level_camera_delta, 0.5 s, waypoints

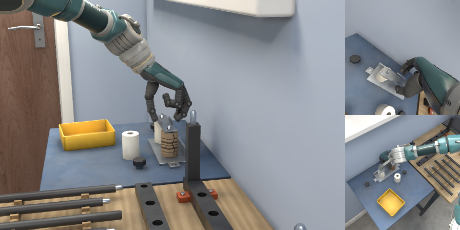R -16 304 1010, -1 100 0, 97 1 23, 40, tips 15 20 124, 23 75 125, 7 74 125, -10 40 66, -21 40 59. Base. Camera 1197, 0 29 96, 100 0 0

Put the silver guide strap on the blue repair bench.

R500508500500502499491t500504500i500493500m500493500r500500500l500500500 B500500500
